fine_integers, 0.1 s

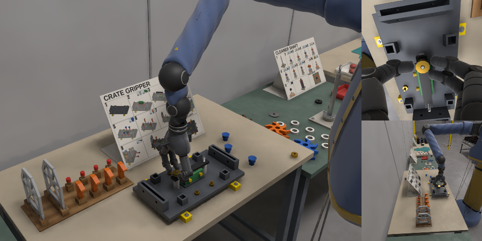R 615 -173 93, 1 0 -100, 75 -66 1, 29, tips 0 -26 159, 15 25 160, -15 24 160. Base. Camera 273 826 919, 27 -82 -50, -95 -32 1
61523,-17277,9348,28630,12910,174,2855,0,-2635,15881,1517,2504,15966,-1517,2437,15984,0,0,0

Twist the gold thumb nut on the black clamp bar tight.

61508,-17277,9326,28638,12891,172,1953,0,-2435,15781,1517,2404,15966,-1517,2337,15984,0,5,-1
